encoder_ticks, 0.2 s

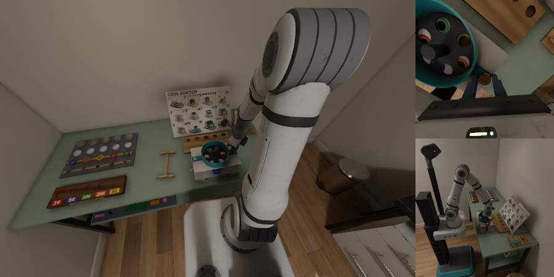R joints 10 14 137 0 29 124, 398 -62 143, 0 0 -100, 71 -70 0, 33. Torso joints 522. Base. Camera -1 139 748, 63 -9 -77, -14 -99 0
2167,2205,3610,2052,2380,3459,33,522,0,0,2048

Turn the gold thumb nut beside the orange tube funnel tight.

2168,2205,3609,2055,2381,3135,33,522,0,0,2048
